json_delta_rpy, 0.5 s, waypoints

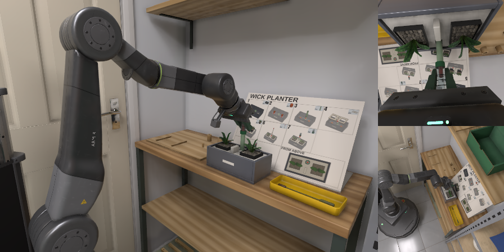R 457 466 159, 41 60 -69, -83 56 0, 19. Base. Camera 428 -360 357, -21 95 -24, 98 22 1

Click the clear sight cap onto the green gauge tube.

{"arm": {"position": {"x": -0.5, "y": -0.5, "z": -16.5}, "grip": 0.00}, "base": {"forward": -0.2, "left": -0.1, "turn_left": 0.0}}
